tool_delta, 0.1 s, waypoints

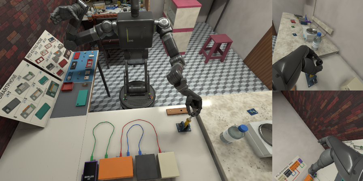R -388 283 719, 35 13 -93, -89 -26 -37, 96, tips 15 -12 123, 21 106 124, 4 106 125, -13 107 122, -28 104 102. L 299 618 315, -5 63 -78, -100 0 6, 10, tips 15 -29 125, 16 -65 126, 7 -43 67, -10 -41 60, -22 -40 55. Base. Camera 798, -2 79 61, 100 2 0

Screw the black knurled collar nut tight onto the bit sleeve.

R500500500500500500500 L499500501499490499490t502494498i501505499m500500500r500500500l500500500 B500500500
